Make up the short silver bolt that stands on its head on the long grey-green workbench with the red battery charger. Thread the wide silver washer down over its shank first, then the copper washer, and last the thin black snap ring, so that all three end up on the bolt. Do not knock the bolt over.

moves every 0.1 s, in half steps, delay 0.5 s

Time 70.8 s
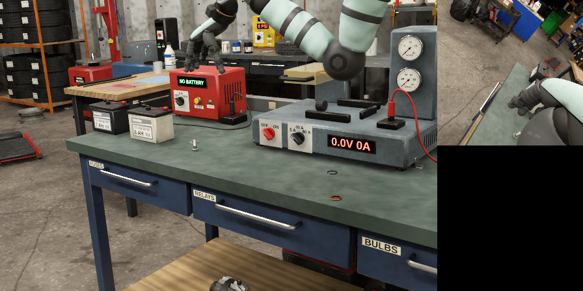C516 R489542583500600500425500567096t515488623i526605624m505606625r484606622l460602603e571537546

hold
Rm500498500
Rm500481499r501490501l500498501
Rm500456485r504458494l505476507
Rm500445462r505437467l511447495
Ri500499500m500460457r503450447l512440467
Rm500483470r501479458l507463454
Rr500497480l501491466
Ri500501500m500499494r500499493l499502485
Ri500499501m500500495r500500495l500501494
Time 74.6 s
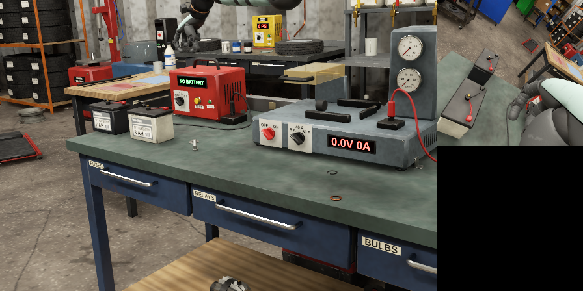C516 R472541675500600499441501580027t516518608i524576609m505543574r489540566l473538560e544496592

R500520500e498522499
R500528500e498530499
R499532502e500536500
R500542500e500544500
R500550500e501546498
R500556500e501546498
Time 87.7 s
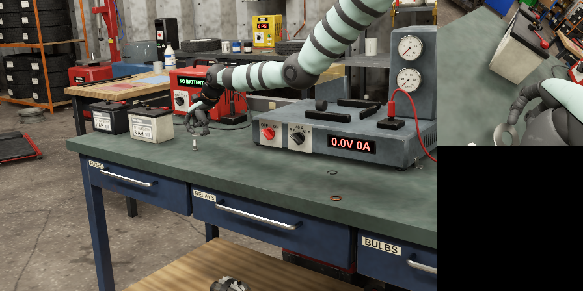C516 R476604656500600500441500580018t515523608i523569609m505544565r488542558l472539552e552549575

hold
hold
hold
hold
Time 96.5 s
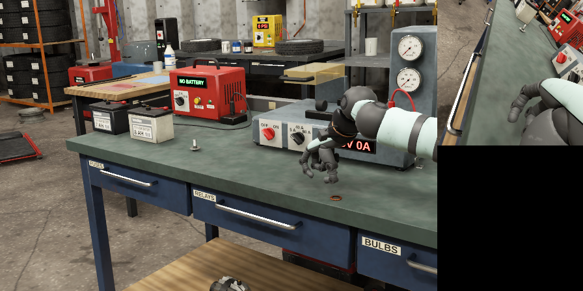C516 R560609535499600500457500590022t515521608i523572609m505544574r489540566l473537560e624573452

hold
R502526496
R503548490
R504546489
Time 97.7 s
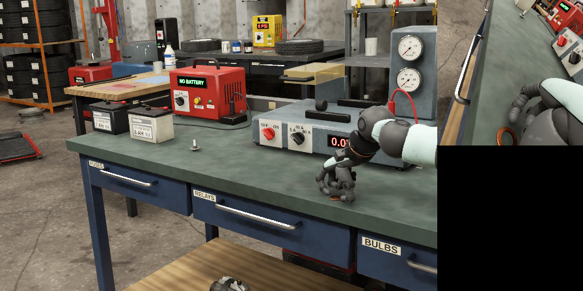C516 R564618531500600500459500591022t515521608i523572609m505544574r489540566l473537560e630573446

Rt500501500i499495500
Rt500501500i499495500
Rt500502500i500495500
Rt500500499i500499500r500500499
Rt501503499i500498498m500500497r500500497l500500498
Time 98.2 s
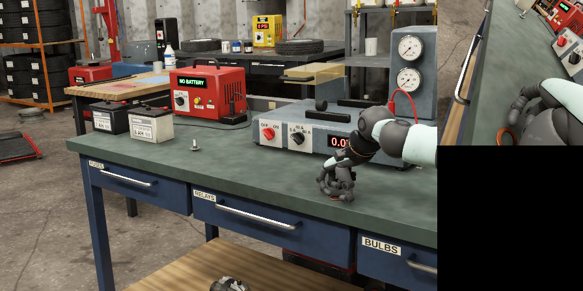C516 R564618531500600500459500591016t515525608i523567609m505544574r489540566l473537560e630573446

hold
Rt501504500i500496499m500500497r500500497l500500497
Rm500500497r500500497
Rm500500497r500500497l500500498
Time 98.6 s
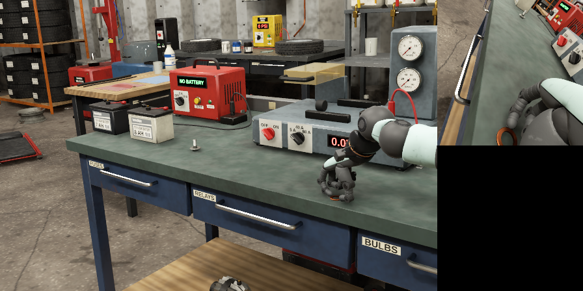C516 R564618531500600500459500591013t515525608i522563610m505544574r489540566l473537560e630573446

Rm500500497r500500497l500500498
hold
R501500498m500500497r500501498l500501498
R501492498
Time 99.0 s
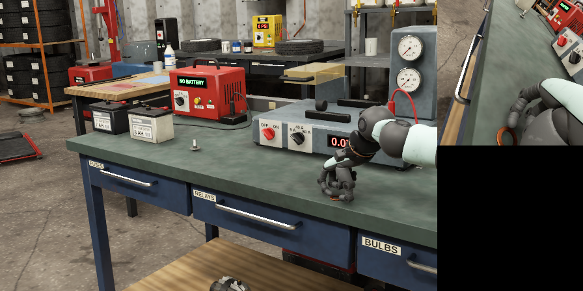C516 R564618531500600500459500591013t516526608i522564609m505544571r489540563l473538557e630573446

R500484500
R499480502t500505498i500495498m500501498r500501499l500501499
R493472517
R483460543
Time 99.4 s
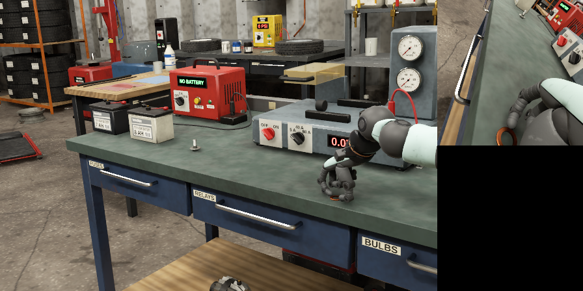C516 R564618531500600500459500591013t516526608i522564610m505544568r489540559l473538555e630573446

R472456571
R465466588
R462474598
R460476601
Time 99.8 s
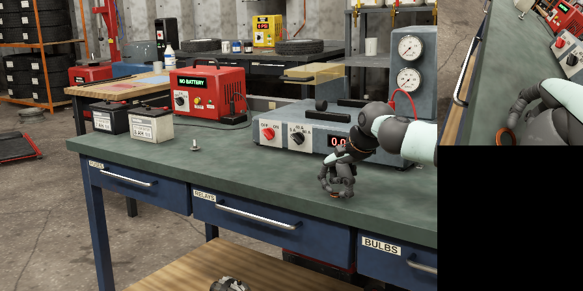C516 R564615531500600500459500591013t515526609i522563610m505545565r488542558l473539553e628573448

R461478600
R461480600
R461480600
R461480600
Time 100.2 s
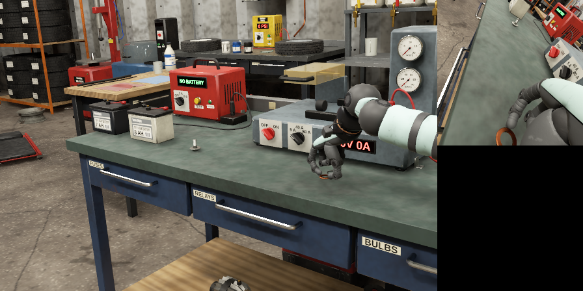C516 R558607548500600500459500591013t515526609i522563610m505545564r488542558l472539553e615570462

R462482593
R469484581
R477490554
R489496524
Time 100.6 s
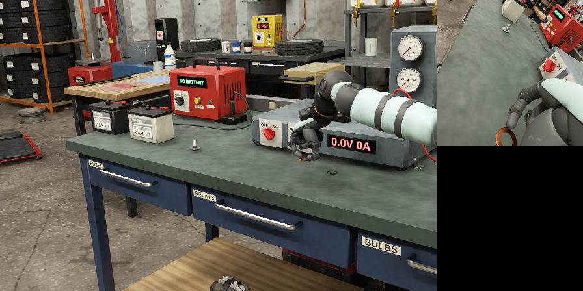C516 R549602570500600499459501591013t515526609i522563610m505545564r488542558l472539553e605562481

hold
hold
hold
hold
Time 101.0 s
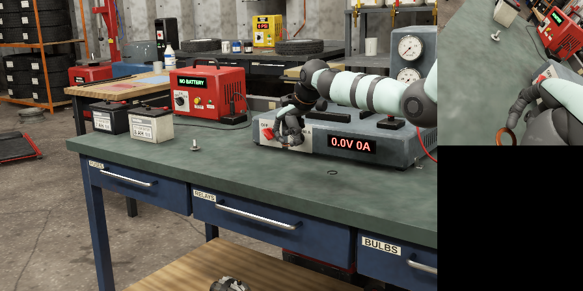C516 R541598589500600499459501591013t515526609i522563610m505545564r488542558l472539553e597550496

hold
hold
hold
B503500500
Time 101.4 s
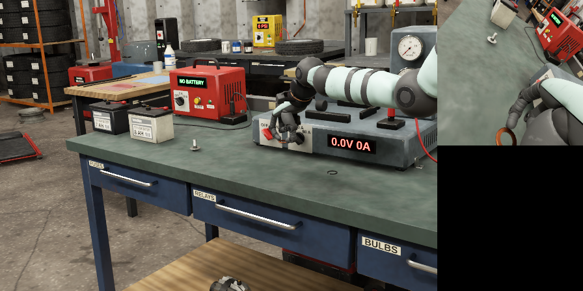C516 R541598590500600500459500591013t515526609i522563610m505545564r488542558l472539553e597550496

B510500500
R497500501 B521500500
B531500500
B541500500
B549500500
B556500500
B561501500
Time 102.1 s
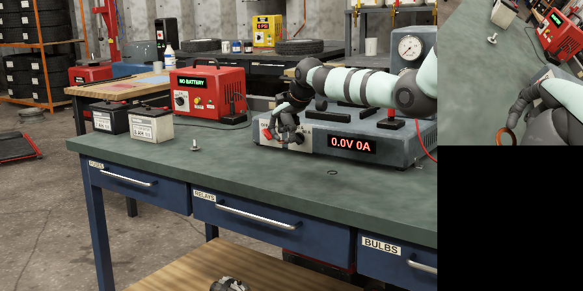C516 R539598592500600500459500591013t515526609i522563610m505545564r488542558l472539553e594550499

B564501500
B566500500
B565500500
B564500500
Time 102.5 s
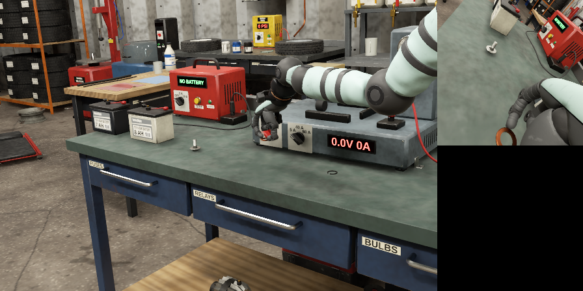C516 R524598605500600500459500591013t515526609i522563610m505545564r488542558l472539553e578550513

B559501500
B554501500
B547500500
B539500500
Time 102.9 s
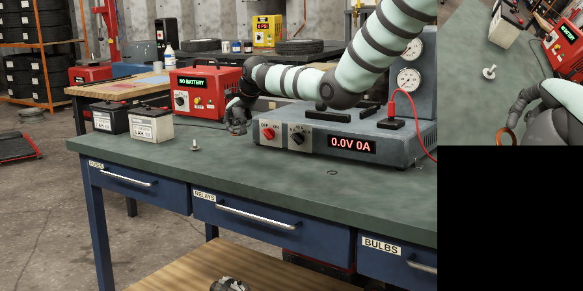C516 R503598624500600500459500591013t515526609i522563610m505545564r488542558l472539553e557550532

B529500500
B519500500
B508500500
hold
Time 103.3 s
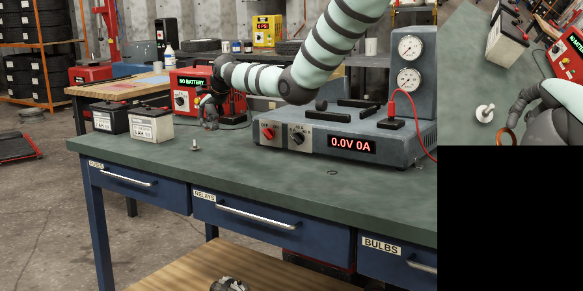C516 R483598641500600500459500591013t515526609i522563610m505545564r488542558l472539553e538550548

hold
hold
hold
hold
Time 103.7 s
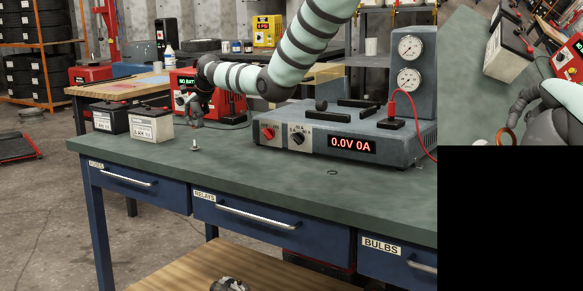C516 R475598649500600500459500591013t515526609i522563610m505545564r488542558l472539553e532550555

R497520501
R495540502
R497544501
R499536502
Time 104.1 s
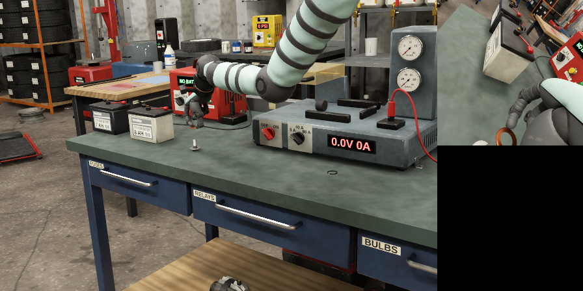C516 R475598648500600500459500591013t515526609i522563610m505545564r488542558l472539553e532550554

R499530502
R500528500
R500530500
R500530500
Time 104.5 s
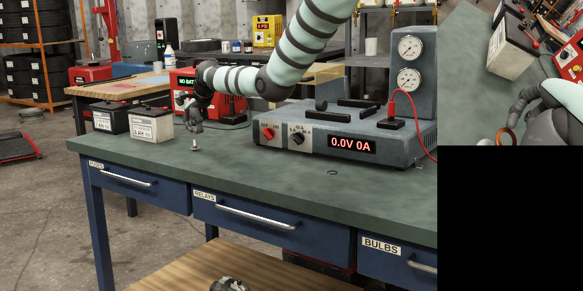C516 R475605649500600500459500591013t515526609i522563610m505545564r488542558l472539553e532549555

R500520500
R500512500
R500508500
hold
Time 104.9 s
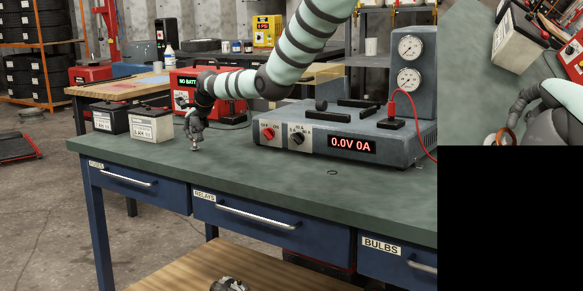C516 R475612649500600500459500591013t515526609i522563610m505545564r488542558l472539553e531548556

R500500500
hold
hold
hold
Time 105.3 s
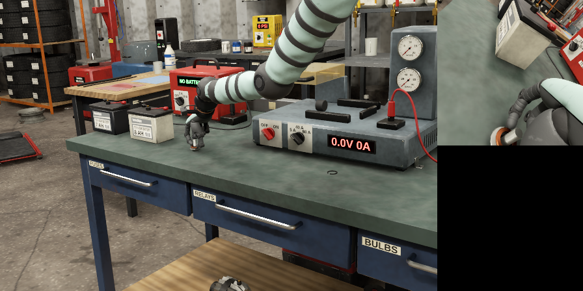C516 R475615649500600500459500591013t515526609i522563610m505545564r488542558l472539553e531548556

hold
R501498498
hold
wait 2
Rt501504499i500496499l500500499
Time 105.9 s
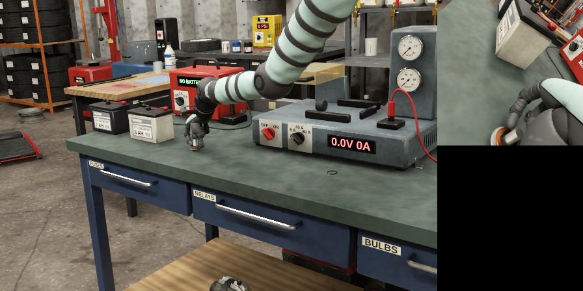C516 R475615649500600500459500591013t515526609i522563610m505545564r488542558l472539553e531548556

Rt500501500i500499500l500500499
Rt500499500i500501500l500500501
Rl500500501
Rt500498500i500502500
Rt500496500i500506500m500499504r500499504l500499503
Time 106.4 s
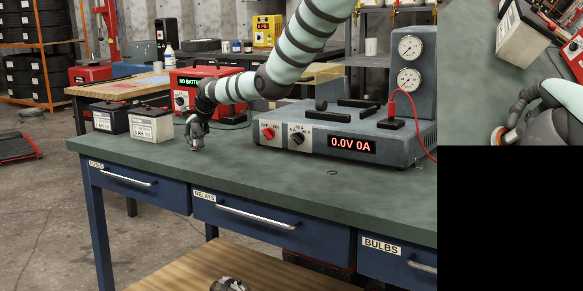C516 R475615649500600500459500591013t515526609i522563610m505545564r488542558l472539553e531548556

Rt500496500i500507500m500500506r500499505l500499504
Rt500498500m500500506r500498506l500499504
Rm500500505r500499504l500499503
Rm500499504r500499503l500499502
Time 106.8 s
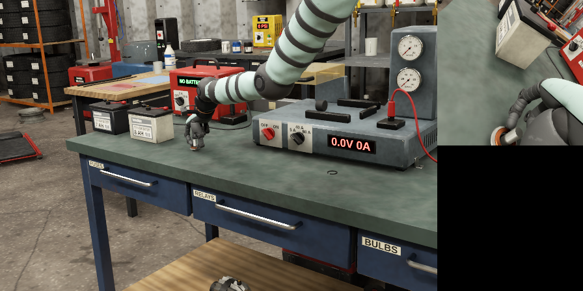C516 R475615649500600500459500591014t515525609i522564610m505545564r488542558l472539553e531548556

Rm500499503l500500502
Rr500500501
Rm500500501
hold
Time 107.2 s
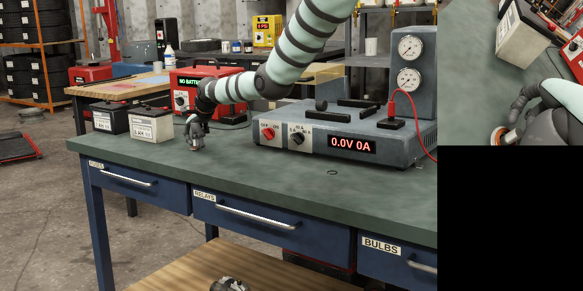C516 R475615649500600500459500591021t515521609i523571610m505544570r489540564l473538557e531548556

hold
R500488500
R500472500
R500458500
R505452496
R523462471500502500500
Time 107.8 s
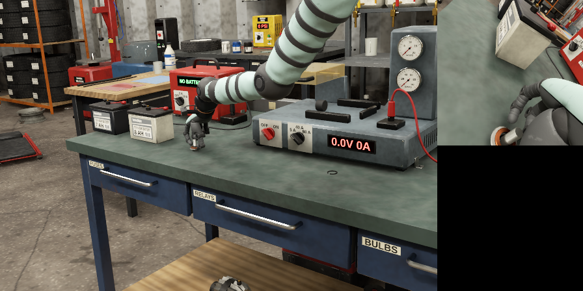C516 R475615649500600500459500591021t515521609i523571610m505543574r489540566l473538560e531548556

R544478445500504500500
R559494423500506500500
R565500419500508500500
R569506417498508499500
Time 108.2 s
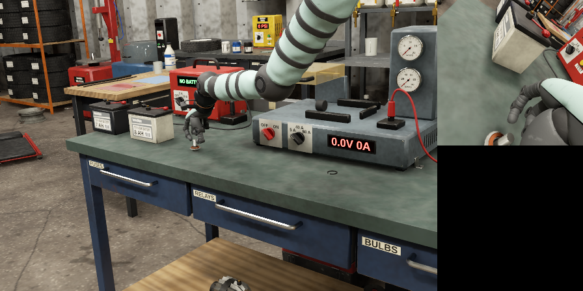C516 R475608649500600500459500591021t515521609i523571610m505543574r489540566l473538560e532550554

R572508419498506499500
R575508422498506499500
R578510424498508499500
R578508429501508498500
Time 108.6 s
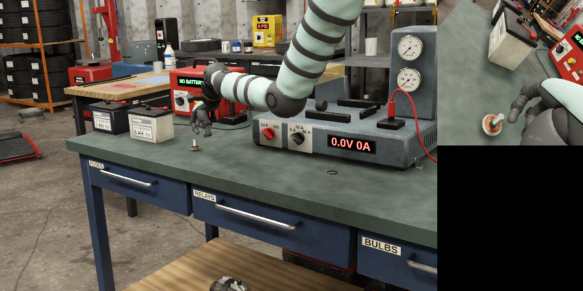C516 R485603636499600501462499593021t515521609i523571610m505543574r489540566l473538560e541562539

R582508431501506498500
R587510434498506499500
R589510437498508499500
R588508439498508499500
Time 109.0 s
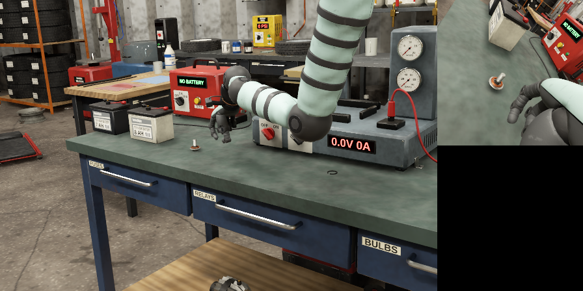C516 R501604619499600500467500594021t515521609i523571610m505543574r489540566l473538560e552570522

R588508444500506500500
R585508449500506500500
R581506453498506499500
R571504462500506500500
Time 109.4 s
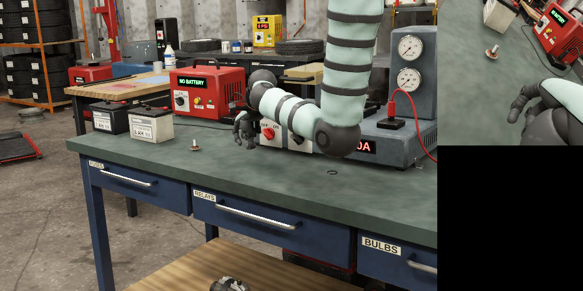C516 R519606604500600500472499596021t515521609i523571610m505543574r489540566l473538560e565573506

R567504466500506500500
R562504470500504500500
R560504474500504500500
R560506474
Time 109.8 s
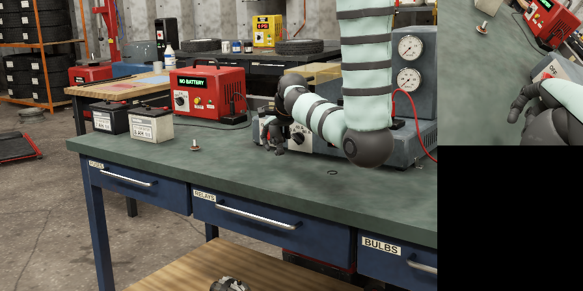C516 R538607592500600500477500597021t515521609i523571610m505543574r489540566l473538560e572572487

R560506474498502499500
R562504475498504499500
R565504474500504500500
R558506477500504500500
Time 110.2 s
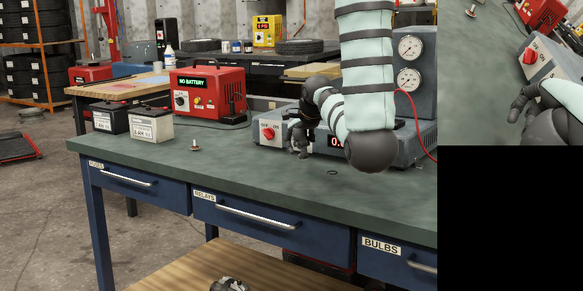C516 R553608584500600501481499598021t515521609i523571610m505543574r489540566l473538560e564570478

R533504486
R507502495
hold
hold
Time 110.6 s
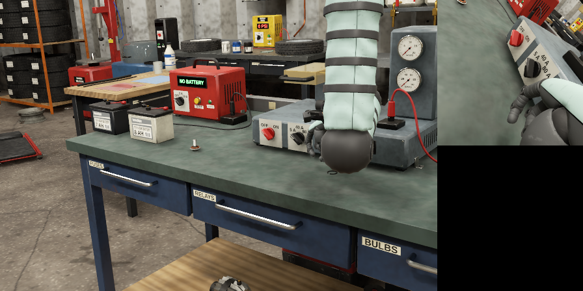C516 R566609579500600501485499599021t515521609i523571610m505543574r489540566l473538560e554570482

R499526502
R499550502
R497546496
R503528499
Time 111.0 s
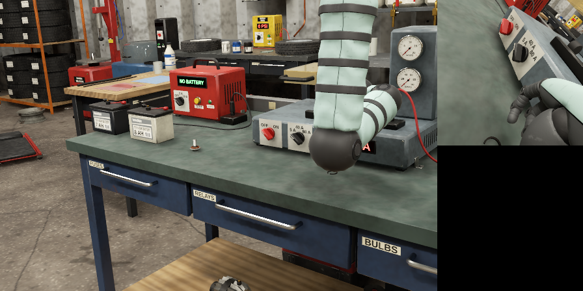C516 R572609576500600501486499599021t515521609i523571610m505543574r489540566l473538560e553571485

R503514499
hold
hold
Rt501502500i500498500
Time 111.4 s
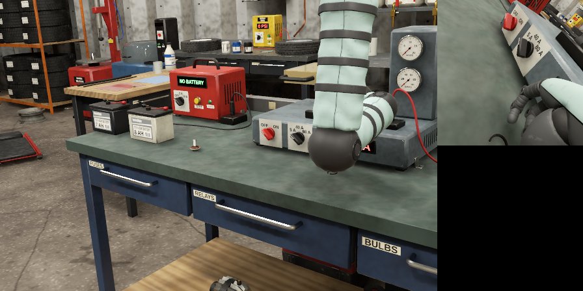C516 R572616576499600500486500599021t515521609i523571610m505543574r489540566l473538560e551569480

Rt500505500i499495500
hold
Ri500495500
Ri499496500
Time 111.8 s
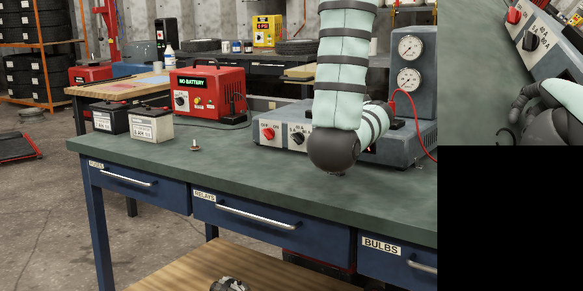C516 R572618576500600501486499599020t515522608i523571609m505543574r489540566l473538560e550569479

Ri499496501
Rt500502501i499496501
Rt500499500i500499500
Rt501503499i500498498m500500498r500500498l500500498
Rm500500497r500500497
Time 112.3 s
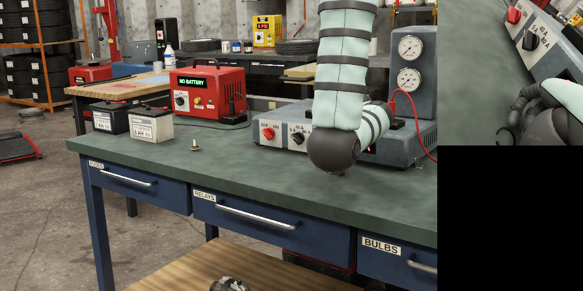C516 R572618576500600501486499599013t515526608i523565609m505543574r489540566l473538560e550569479

Rt501505499i500496499m500500497r500500497l500500497
Rm500500497r500500497
Rm500500497r500500497l500500498
Rm500500497r500500497l500500498
hold
